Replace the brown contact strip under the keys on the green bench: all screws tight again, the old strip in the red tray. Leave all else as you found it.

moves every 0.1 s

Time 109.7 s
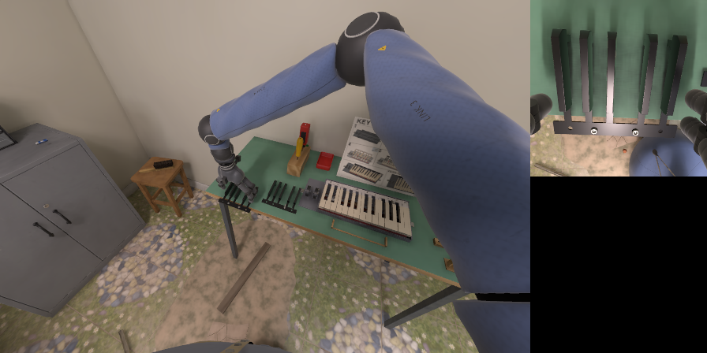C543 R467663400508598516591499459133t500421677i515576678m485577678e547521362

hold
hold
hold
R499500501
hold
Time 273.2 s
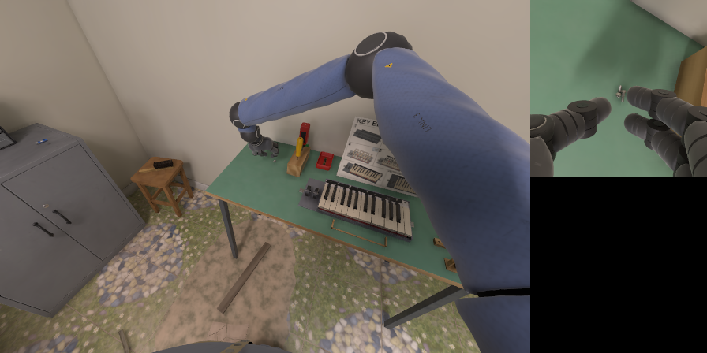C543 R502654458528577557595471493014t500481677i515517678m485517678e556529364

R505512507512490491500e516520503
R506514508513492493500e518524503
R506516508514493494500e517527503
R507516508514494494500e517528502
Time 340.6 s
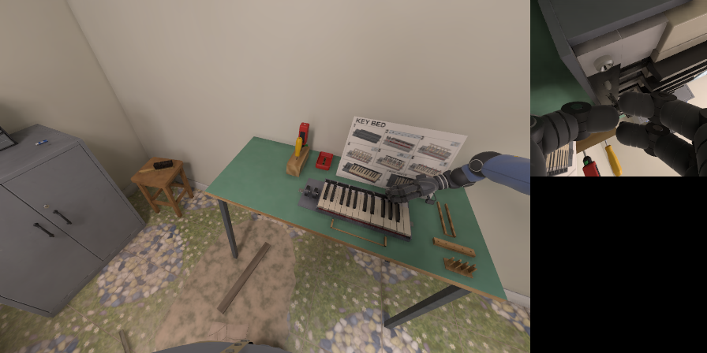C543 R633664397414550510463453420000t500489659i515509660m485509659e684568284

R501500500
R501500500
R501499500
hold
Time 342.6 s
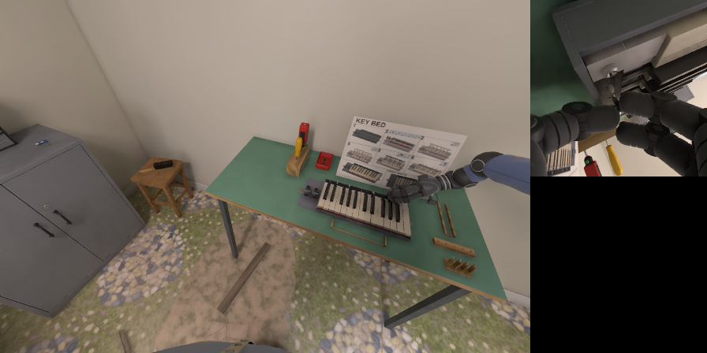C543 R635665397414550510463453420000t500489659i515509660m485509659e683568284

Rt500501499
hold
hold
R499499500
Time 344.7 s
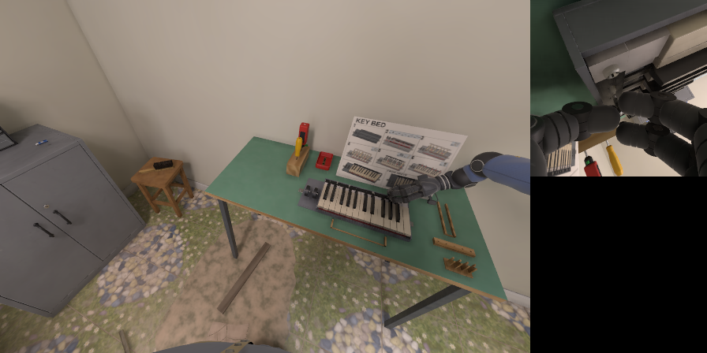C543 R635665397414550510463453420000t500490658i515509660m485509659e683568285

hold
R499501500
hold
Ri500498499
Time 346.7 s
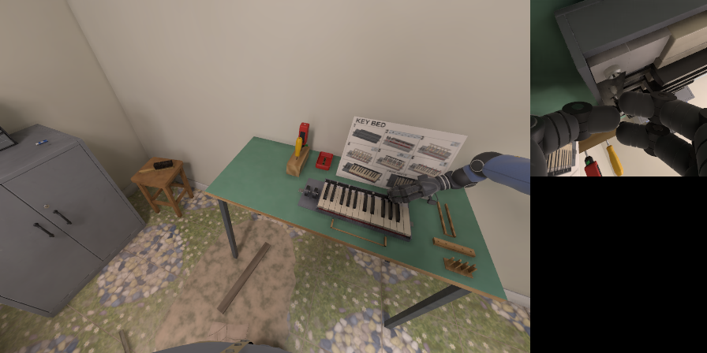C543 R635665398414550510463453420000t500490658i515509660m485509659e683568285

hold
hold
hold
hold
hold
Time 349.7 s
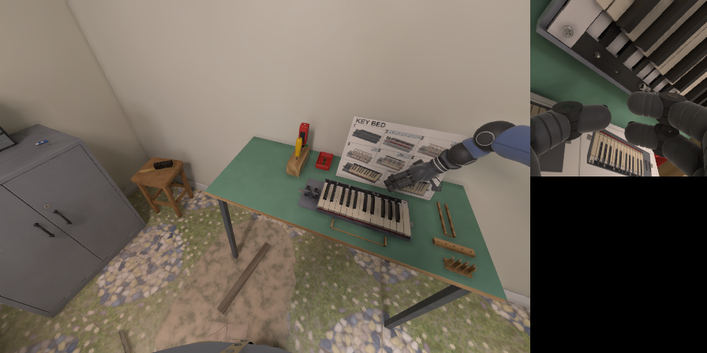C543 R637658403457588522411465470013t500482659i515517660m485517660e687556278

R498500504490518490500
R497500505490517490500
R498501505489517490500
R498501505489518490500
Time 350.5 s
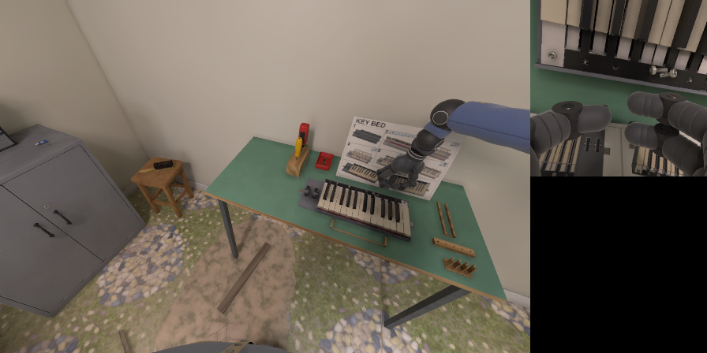C543 R637660406494600506405493531013t500482659i515517660m485517660e674547302

R499500502493510494500e483482523
R499499501496505497500
hold
R499500500500500499500
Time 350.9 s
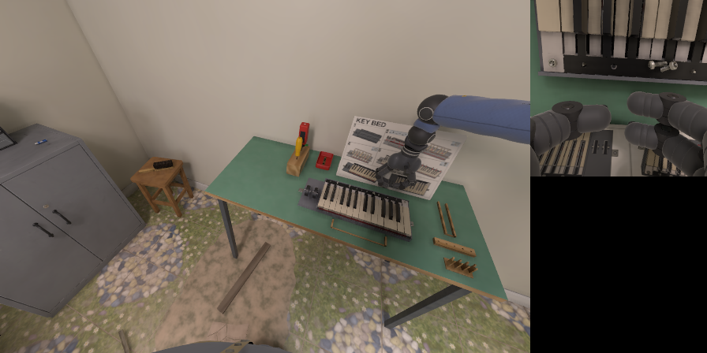C543 R637659406500600500408500540013t500482659i515517660m485517660e669541309

hold
R498500500500500500500
R498499499500501500500t500503500i500497500m500497500
R497499498500508500500t500503498i500497499m500497499e503495495
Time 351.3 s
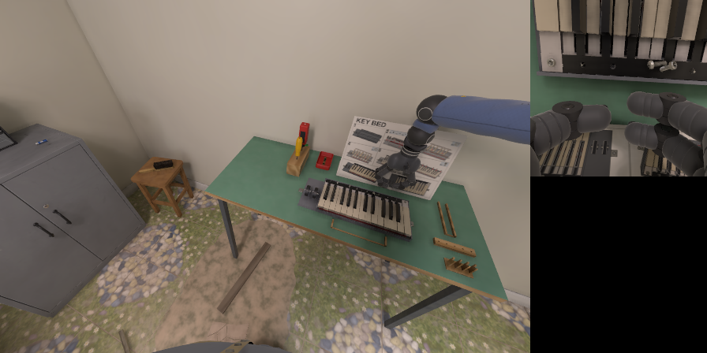C543 R637659406500600500409500541012t500482659i515516660m485516660e669541309

R496499497500516500500t500503500i500497500m500497500e501490497
R493498496500523500500t500504498i500497498m500497498e502497497
R491498494500529500500t500501501i500499500m500499500e505505494
R491499493500532500500t500502499i500497499m500497499e506507493
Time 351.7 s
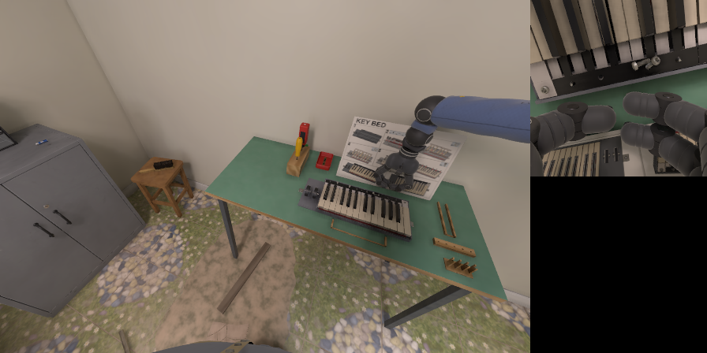C543 R635659404500600500428500569004t500486658i515513659m485513659e669539309

R492499494500533500500t500499501i500501501m500501501e503496495
R491499495500533500500m500501501e502494496
R491499495500533499500
R492500495499533499500e504507496
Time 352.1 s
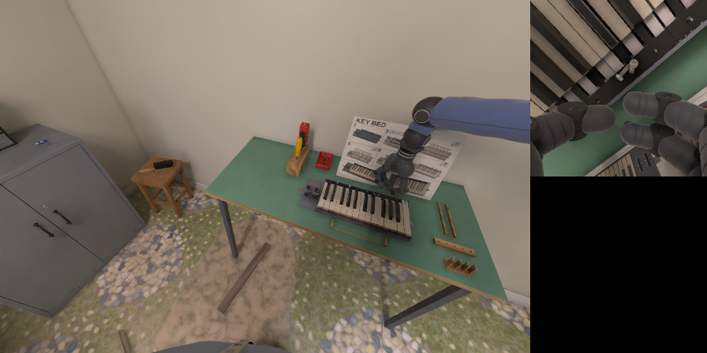C543 R631659402501600500471500596005t500486658i515513660m485513660e669538308

R493501494499533499500e501497498
R493501495499533499500e500495499
R493501495499532499500e501503499
R494502496499532498500e502508499
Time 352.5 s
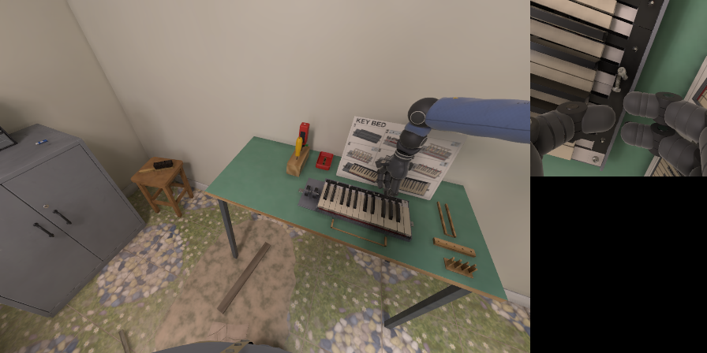C543 R629660400502600498521502598006t500485658i515513660m485513660e668538310

R494502496498530498500e502508499
R495502497498525499500e500500500
R497501498499518499500e499493500
R498499499500509499500
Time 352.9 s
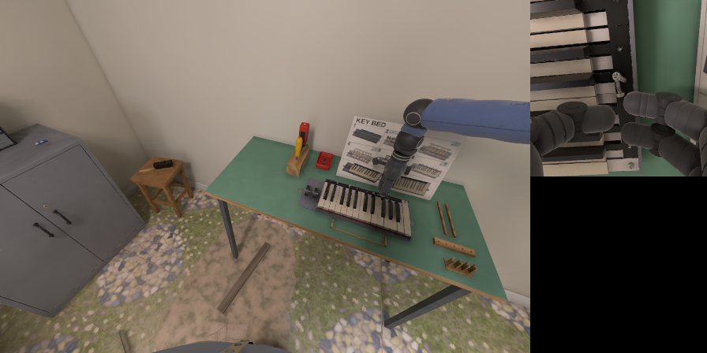C543 R627661398502600495556503582006t500485658i515513660m485513660e667537311

hold
R499500499500500500500
hold
R499500500
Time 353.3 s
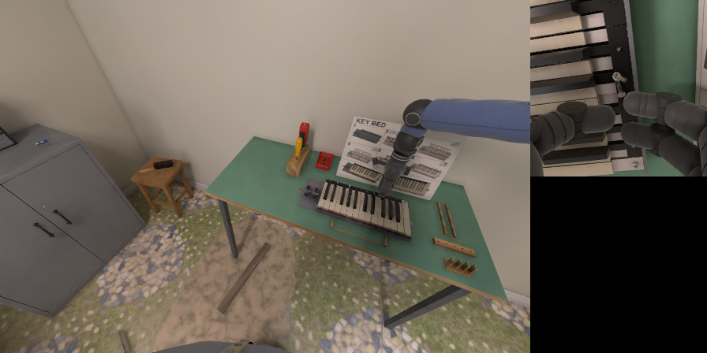C543 R627661398503600495558503581006t500485658i515513660m485513660e667537312

R499503501500501500500
R499507501
R499509500500501500500
R499508500501501500500
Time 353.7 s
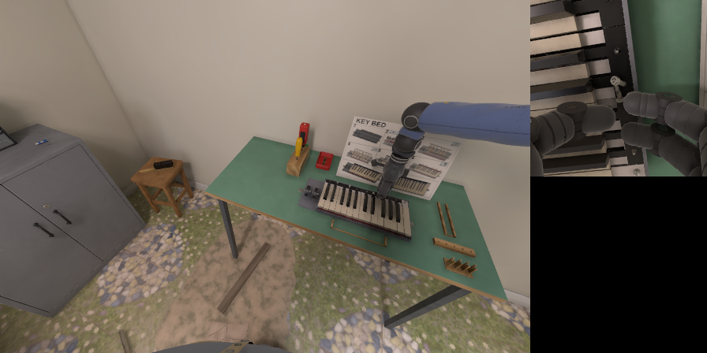C543 R627664398502600495560503580006t500485658i515513660m485513660e666539312

R499506500e504502495
R499505500
R498503500
R499503500
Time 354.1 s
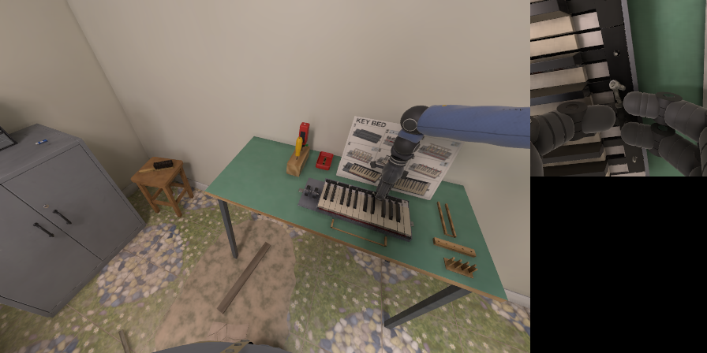C543 R627666398502600496560502580006t500485658i515513660m485513660e666539312

hold
R499500500
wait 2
R499500500
R499501500
R499501500
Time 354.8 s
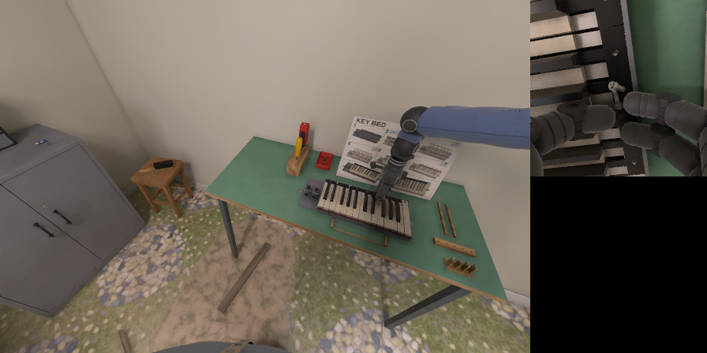C543 R627667399502600496560502580006t500485658i515513660m485513660e666540313

R500501500
R500501500
R499501500
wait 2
R499500500
R499499501
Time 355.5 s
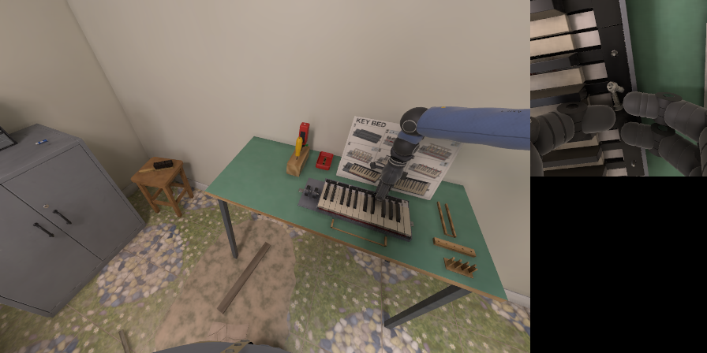C543 R627667399502600496560502580005t500485658i515513659m485513660e666540313

hold
R499499501
R499499502
R499499502
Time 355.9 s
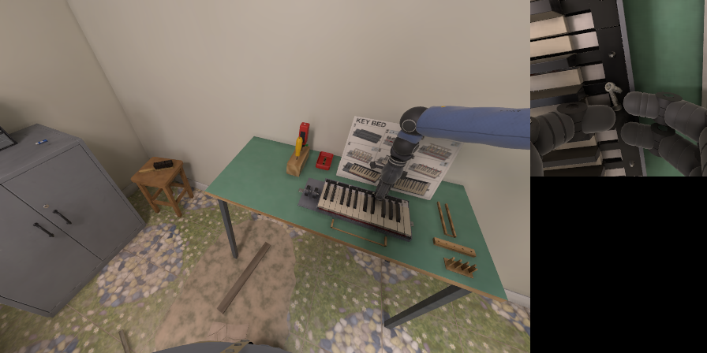C543 R627667400502600496560502580006t500485658i515513660m485513660e666540313

R499500501
R500500501
R500499502
hold
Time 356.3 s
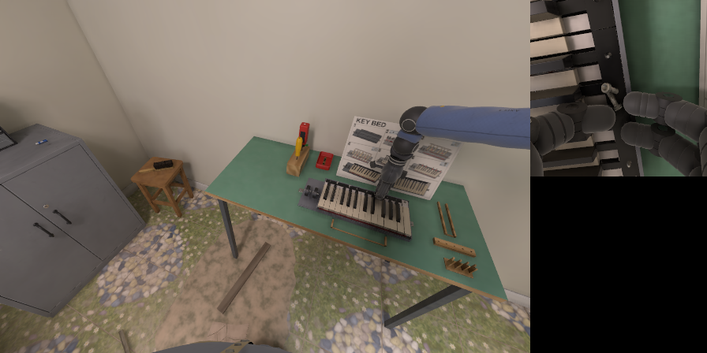C543 R627667400502600496560502580006t500485658i515513660m485513660e666540314

R499499501
hold
hold
hold
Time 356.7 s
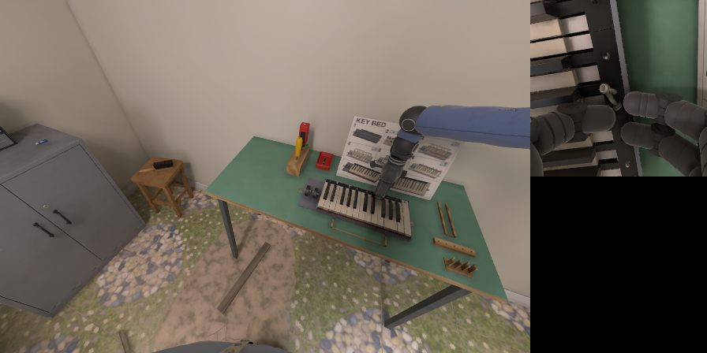C543 R627667401502600496560502580006t500485658i515513660m485513660e665540314

hold
hold
hold
hold
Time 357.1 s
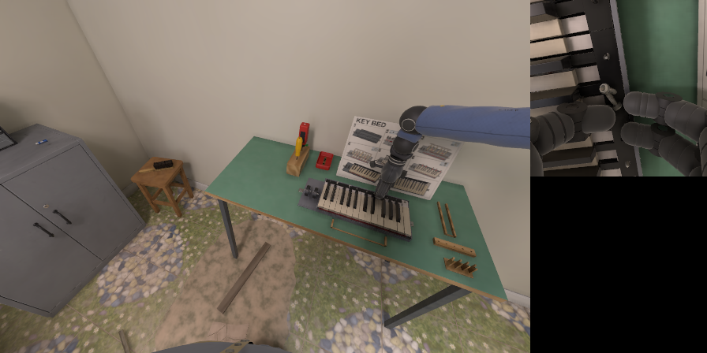C543 R627667401502600496560502580006t500485658i515513660m485513660e665540314

hold
hold
hold
hold
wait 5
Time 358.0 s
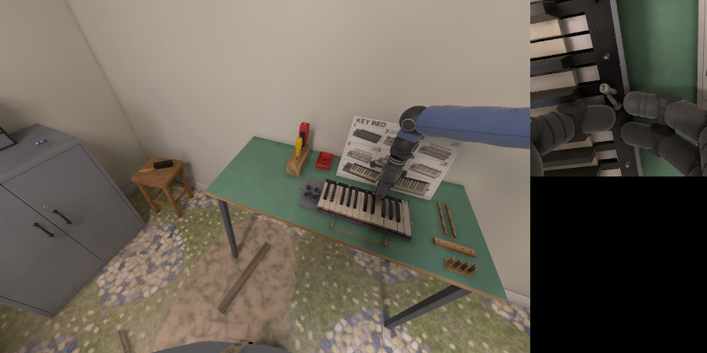C543 R627667401502600496560502580006t500485658i515513660m485513660e665540314

hold
hold
hold
R499500500500496500500
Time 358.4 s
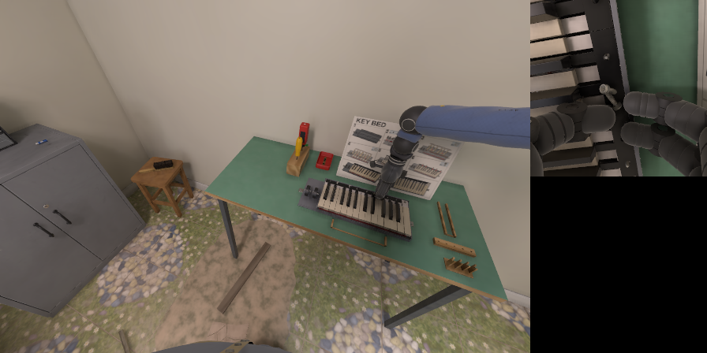C543 R627667401502600496560502580006t500485658i515513660m485513660e665540314

R499500499500493500500
R499500499500495500500
R499501500
hold
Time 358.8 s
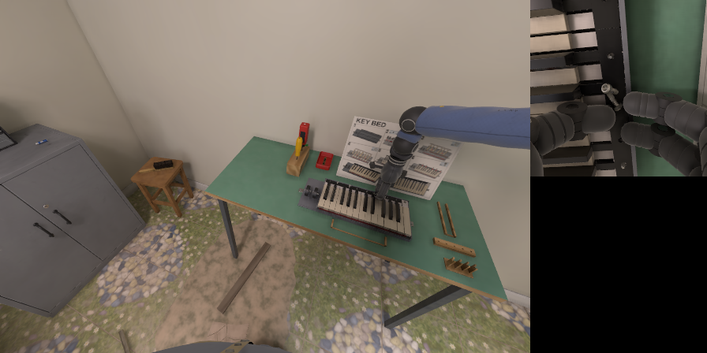C543 R627668401502600496554502584005t500485658i515513659m485513660e665540314

hold
R499500499
R498500499
Ri500500501
R499501499
hold
hold
R499500499
Ri500500502
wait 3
Rt500504500i500495500m500496500
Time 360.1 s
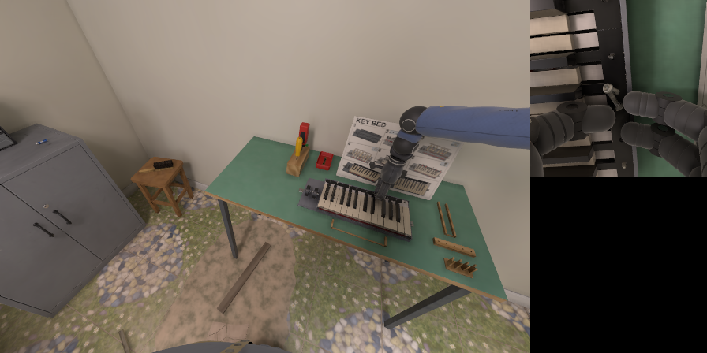C543 R627667400502600496554502584006t500485658i515513660m485513660e666540313

Rt500505500m500495500
R500501500i500495500m500495500
Rt500499500i500499500m500500499
Rt500501498i500499499m500500499
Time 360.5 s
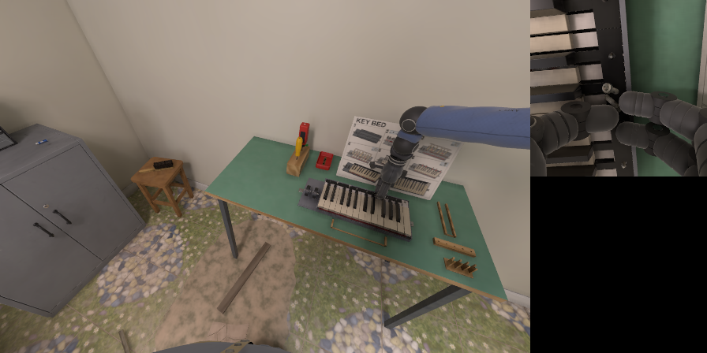C543 R627667400502600496554502584000t500488659i515510660m485509660e666540314

hold
Rt500502499m500499500
hold
hold
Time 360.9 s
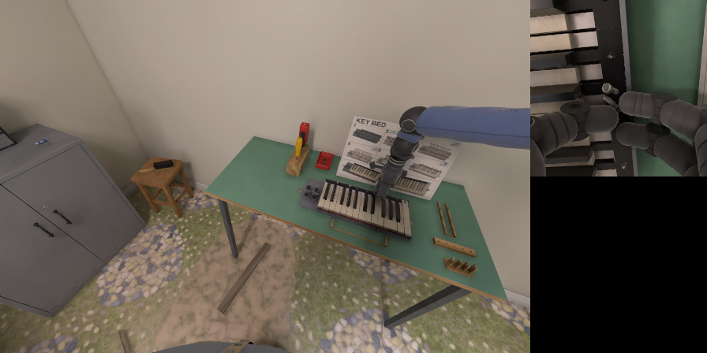C543 R628668400502600496554502584000t500488658i515510660m485509659e666540314

hold
R499498499
R499496499
R499494500
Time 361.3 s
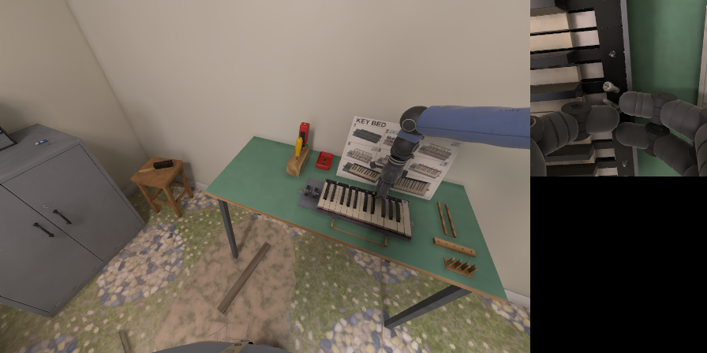C543 R628667400503600496554502584000t500489658i515510660m485509659e666540313

R500492501i500498500
R500491502
R501490503
R503491506i500498499e500494499
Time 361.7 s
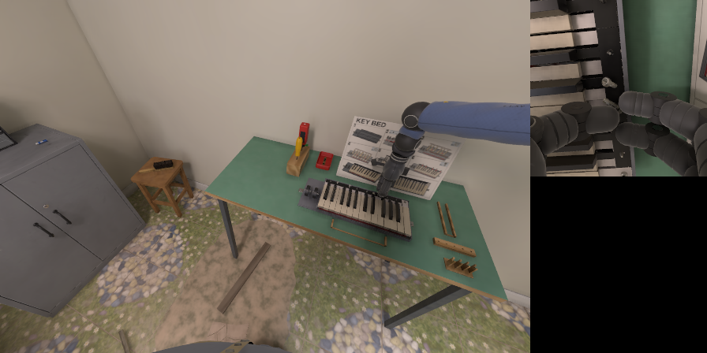C543 R628663401502600496554502584000t500489658i515509660m485509659e666538313

R506493510
R506495512
R505496511
R503497507500500499500
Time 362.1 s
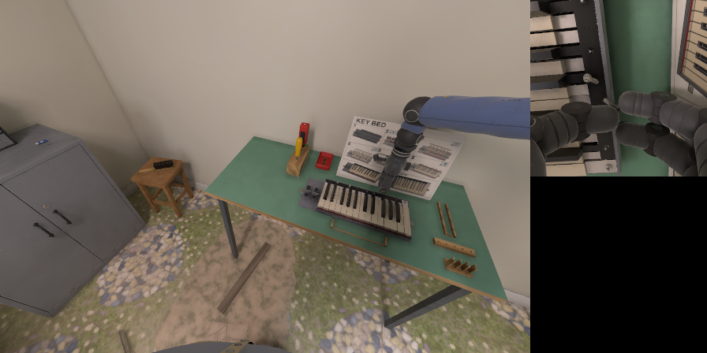C543 R631661406502600496554502584000t500489658i515509660m485509659e664537315

hold
hold
hold
R504499498500492500500
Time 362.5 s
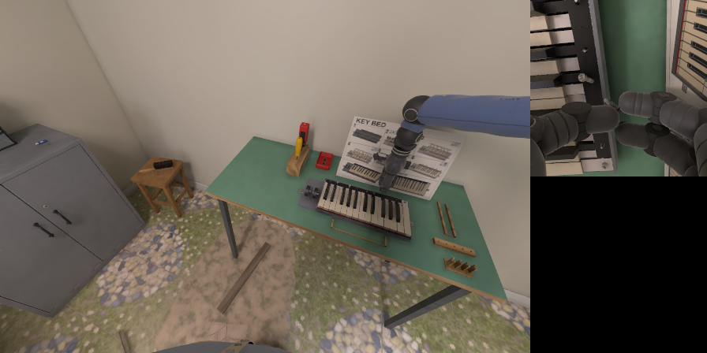C543 R631661406503600496554502584000t500489658i515509660m485509659e663536316

R509499496500483501500
R512499494501477501500
R513499494501473501500e510494486
R514498494500471501500e509491486
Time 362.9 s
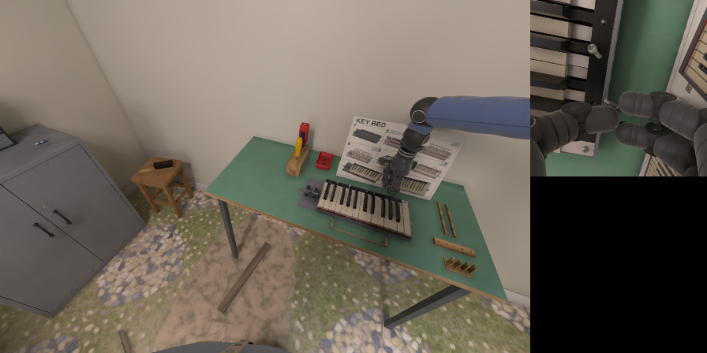C543 R636661404503600497523502597000t500489658i515509660m485509659e666534312

R515499493500471501500e510494485
R515499493501471501500e511496484
R515499492501471501500e510495485
R515499493500471501500
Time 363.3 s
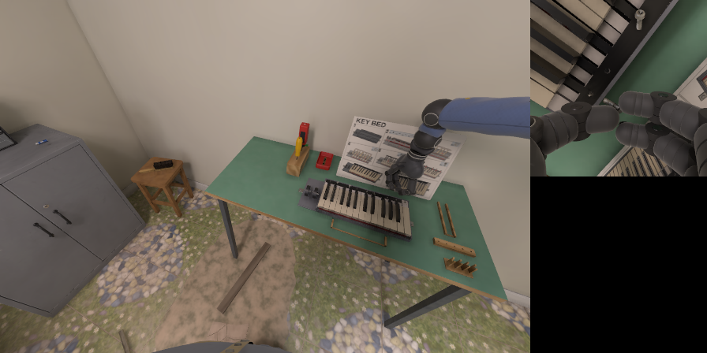C543 R644661401502600499478501598000t500489658i515509660m485508659e669531307

R514499493500471501500e512505484
R514500493501471501500e515512481
R515500492501471501500e512506483
R514500492501471501500e509501486
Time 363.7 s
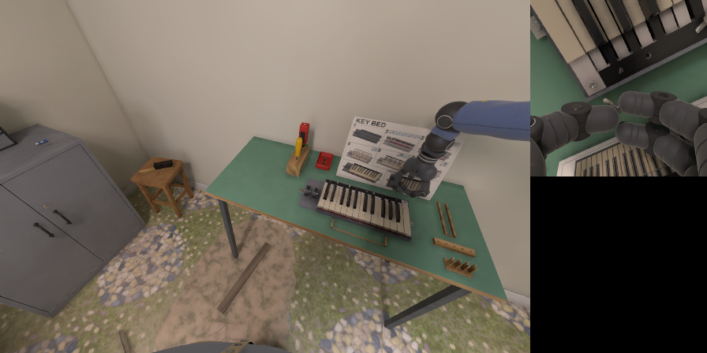C543 R651661398500600501438500578000t500489658i515509660m485508659e673532301

R513499492501471500500e512509483
R514500491501471500500e513510481
R514502491501471500500
R513501491501471500500
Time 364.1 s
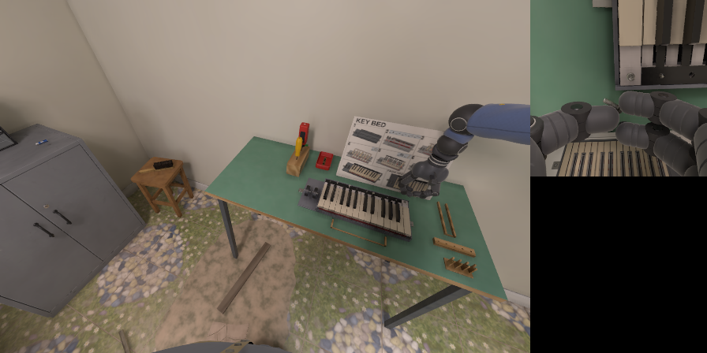C543 R657661395499600502410498543000t500489658i515509660m485508659e677533295

R512501491501471500500e510509484
R513500491501471500500e511510482
R514501491501471500500
R513502492501471500500
